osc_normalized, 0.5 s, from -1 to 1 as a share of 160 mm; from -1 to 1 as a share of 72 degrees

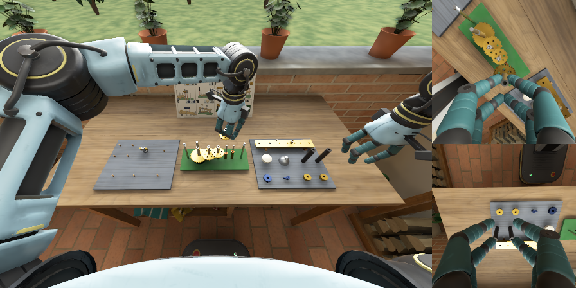R 358 -409 206, 0 0 -100, 0 100 0, 29, tips 19 -22 131, 19 22 131, -19 22 131, -19 -22 131. L 456 -48 191, 0 1 -100, 78 -62 -1, 6, tips 19 12 131, 19 -10 131, -19 -6 130, -19 6 130. Base. Head 0 52. Camera 128 -3 551, 61 0 -79, 0 -100 0

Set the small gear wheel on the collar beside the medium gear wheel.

[0.000, 0.002, 0.001, 0.000, 0.000, 0.000, 0.48, 0.000, 0.000, 0.000, 0.000, 0.000, 0.000, 0.000, 0.000, 0.000, 0.000, 0.000, 0.000, 0.002, -0.008, -0.156, 0.000, 0.000, 0.000, 1.00, 0.000, 0.000, 0.000, 0.000, 0.000, 0.000, 0.000, 0.000, 0.000, 0.000, 0.000, 0.000, 0.000, 0.000, 0.000, 0.000, 0.000]
